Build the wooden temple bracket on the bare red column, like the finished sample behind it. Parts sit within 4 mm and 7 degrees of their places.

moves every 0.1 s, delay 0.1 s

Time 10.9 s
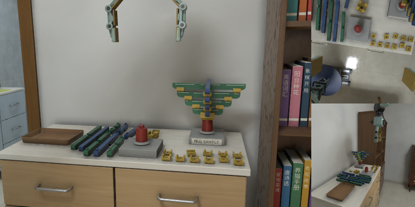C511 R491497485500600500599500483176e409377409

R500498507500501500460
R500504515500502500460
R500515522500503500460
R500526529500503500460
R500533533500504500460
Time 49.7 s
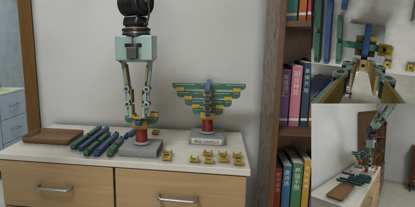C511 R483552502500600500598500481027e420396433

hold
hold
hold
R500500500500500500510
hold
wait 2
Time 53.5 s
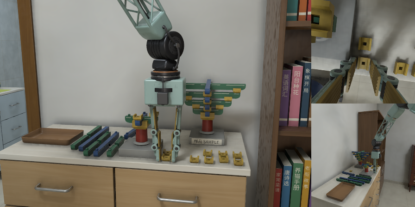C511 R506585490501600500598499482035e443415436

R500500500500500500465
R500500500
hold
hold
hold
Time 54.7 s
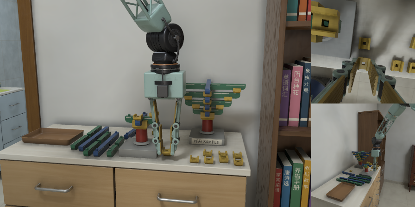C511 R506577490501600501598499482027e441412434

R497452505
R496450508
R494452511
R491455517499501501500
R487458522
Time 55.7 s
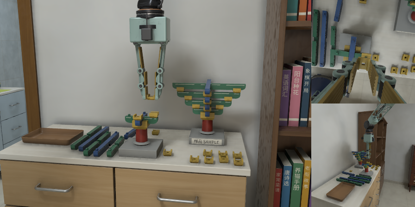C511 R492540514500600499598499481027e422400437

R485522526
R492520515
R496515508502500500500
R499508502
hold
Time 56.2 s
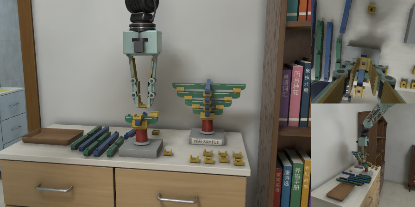C511 R487548522500600500598500481027e422405443

hold
hold
R500505501
R500509501500500499500
R500510501
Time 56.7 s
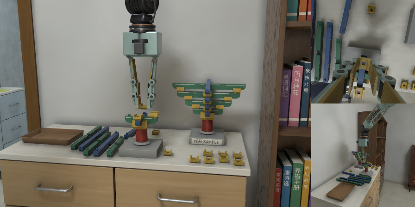C511 R487550522500600500598500481027e422405443

R499507500
R500505500
R501504500
R501503500
R500502500
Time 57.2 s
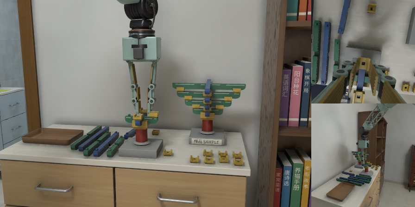C511 R487553523501600500598499481027e423406444

hold
hold
R500500500499500500510
hold
hold
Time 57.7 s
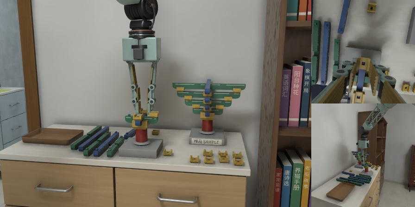C511 R487553523501600500598499481030e423407445

hold
hold
R500496500501500500500
R500490500
R501481502
R502474507
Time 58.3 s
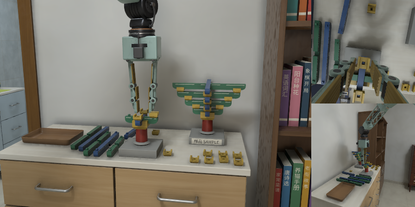C511 R487551523501600500598499481037e422406444

R505480518
R509496534500499500507
R511515543
R510524543
R510528540
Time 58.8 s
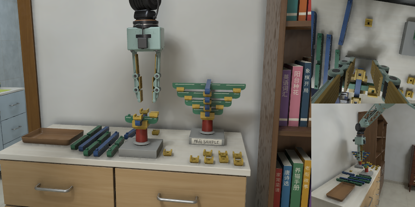C511 R491546535501600500598499482044e424412450

R510533539501499500500
R509536537
R509537535
R507535531
R506533525
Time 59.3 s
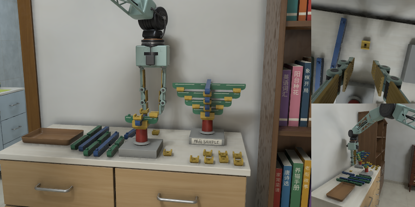C511 R495562555500600498598500483044e431438467

R504527517
R503520509502499499500
R501511504
hold
hold
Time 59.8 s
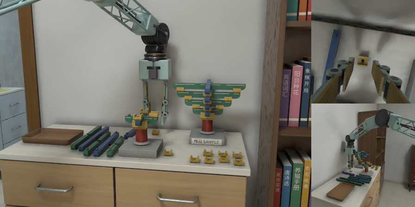C511 R497574563500600499599500483044e433451473

R500500500
hold
R500506500
R500514500
R500520501500501501500
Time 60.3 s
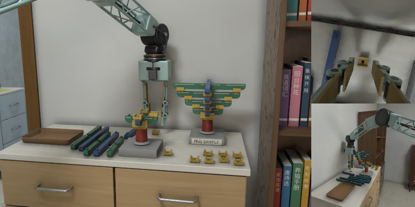C511 R497575564500600500599500483044e433450473

R500521501
R501515500
R500509500
R500504500
hold
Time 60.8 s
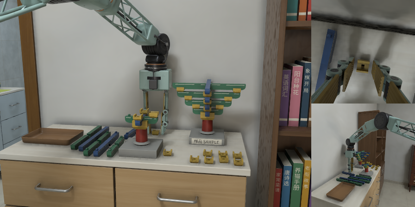C511 R497584564499600500598501483044e434455475

hold
R500500500500500500460
R500500500500500500460
R500500500500500500460
R500500500500500500460
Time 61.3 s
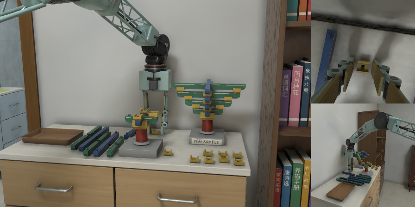C511 R497585564500600500598500483037e434455475

R500500500500500500470
hold
R500499500
R500493500
R500484499500499499500
R499473497
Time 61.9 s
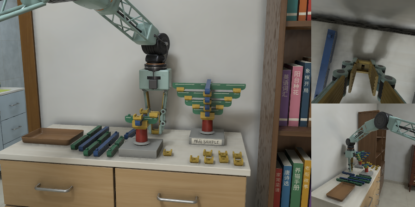C511 R497583564500600500598500483027e434455474

R497466494
R493459487499501501500
R490455481
R487456473499501501500
R485461468
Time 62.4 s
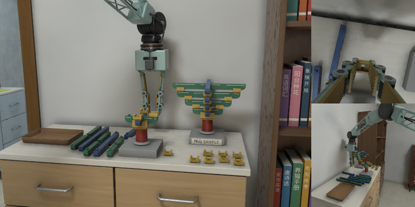C511 R493560555501600501598499482027e428433465

R483466464
R481470461498501501500
R480475459
R479479457
R478485455
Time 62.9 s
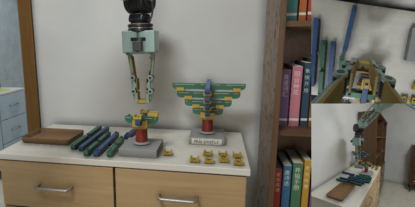C511 R485546536502600502598499481027e421411452

R478492455498501502500
R481502461
R486511470
R492515483
R496514493
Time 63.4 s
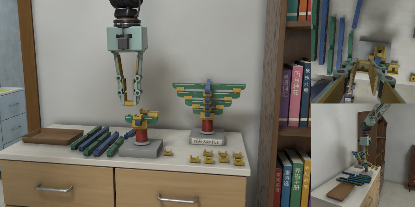C511 R475546516501600501598500480027e414396438

R499508499
hold
R500500500
hold
R500502500
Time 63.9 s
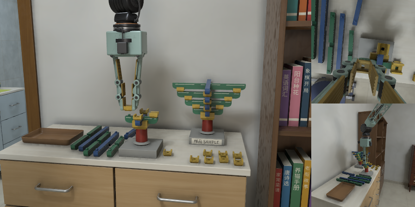C511 R475548515500600500598500480027e415397439

R500505500
R500509501
R500509501
R500507500
R500505500
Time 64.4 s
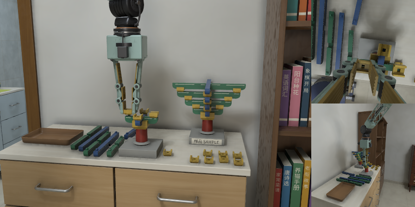C511 R475552516500600500598500480027e416398440

R500504500
R500503500
hold
R500501500
hold
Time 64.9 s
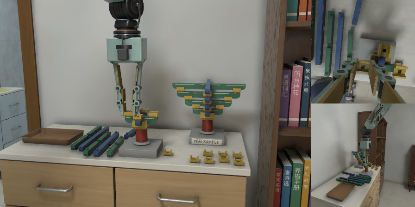C511 R475553516500600500598500480027e416399440

hold
R500501500500500500511
hold
hold
hold
R500498500
